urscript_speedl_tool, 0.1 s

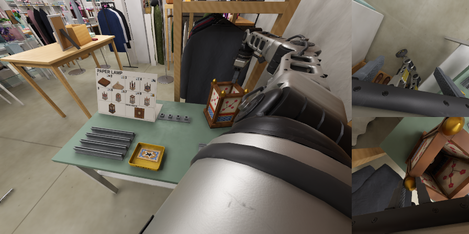R 338 322 623, 0 100 0, -61 0 -79, 24. L -410 242 -259, 0 100 0, -20 0 98, 110. Base. Head -50 45. Camera 574, 0 71 71, 100 0 0

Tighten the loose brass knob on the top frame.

speedl(in_tool([0.000, 0.000, 0.000, 0.00, 0.00, 0.00]), a=5) # right
rq_move(158) # right
speedl(in_tool([0.000, 0.000, 0.000, 0.00, 0.00, 0.00]), a=5) # left
rq_move(0) # left
set_base([0.000, 0.000, 0.00])
set_head([0.00, 0.00])
